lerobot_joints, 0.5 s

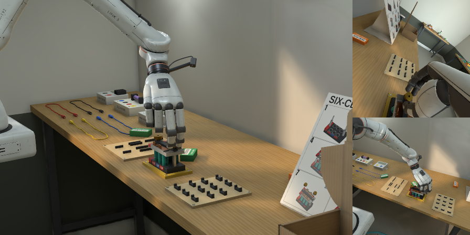R joints 23 27 106 -64 65 101, 510 -338 101, 0 1 -100, -38 -93 -1, 26, tips 21 43 176, 34 91 178, 8 91 178, -14 57 92, -30 56 84. Torso joints 510. Camera -331 -1728 567, 51 83 -24, 85 -53 -3
{"j1.pos": 23.5, "j2.pos": 27.2, "j3.pos": 106.2, "j4.pos": -63.9, "j5.pos": 65.2, "j6.pos": 101.0, "grip.pos": 19, "thumb_x.pos": 21.4, "thumb_y.pos": 43.2, "thumb_z.pos": 176.1, "index_x.pos": 33.8, "index_y.pos": 90.7, "index_z.pos": 177.8, "middle_x.pos": 8.5, "middle_y.pos": 90.6, "middle_z.pos": 177.6, "ring_x.pos": -14.0, "ring_y.pos": 57.5, "ring_z.pos": 91.6, "little_x.pos": -30.0, "little_y.pos": 55.5, "little_z.pos": 84.3, "t1.pos": 510.0}

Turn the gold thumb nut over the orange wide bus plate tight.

{"j1.pos": 31.7, "j2.pos": 16.2, "j3.pos": 123.1, "j4.pos": -74.2, "j5.pos": 23.8, "j6.pos": 88.0, "grip.pos": 19, "thumb_x.pos": 21.5, "thumb_y.pos": 43.6, "thumb_z.pos": 176.1, "index_x.pos": 33.8, "index_y.pos": 90.5, "index_z.pos": 178.3, "middle_x.pos": 8.4, "middle_y.pos": 90.2, "middle_z.pos": 177.5, "ring_x.pos": -14.0, "ring_y.pos": 57.5, "ring_z.pos": 93.7, "little_x.pos": -29.6, "little_y.pos": 55.8, "little_z.pos": 83.8, "t1.pos": 510.0}
